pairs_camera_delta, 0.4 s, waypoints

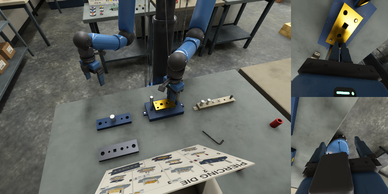R -281 -96 773, -1 68 73, -86 -38 34, 94. L 133 1 729, 3 64 76, -57 -62 54, 11. Base. Camera 645, -3 -64 -77

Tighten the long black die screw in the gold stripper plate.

R: position x=+0 y=+0 z=+1 | L: position x=+0 y=+0 z=+0 rotation rx=+0.5 ry=+11.9 rz=+14.4 grip=-10 | base forward=+0 left=+0 turn_left=-0.1
